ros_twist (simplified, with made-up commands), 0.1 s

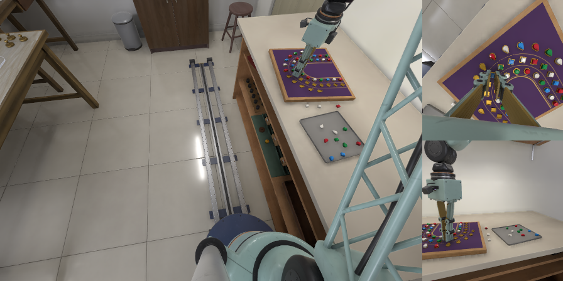R 872 210 49, 0 0 -100, 97 -23 0, 11. Base. Camera 33 241 626, 41 24 -88, 50 -87 0

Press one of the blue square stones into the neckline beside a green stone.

twist: {linear: {x: 0.000, y: 0.000, z: -0.005}, angular: {x: 0.00, y: 0.00, z: 0.00}}
gripper: {position: 0.000}
cmd_vel: {linear: {x: 0.000, y: 0.000}, angular: {z: 0.00}}
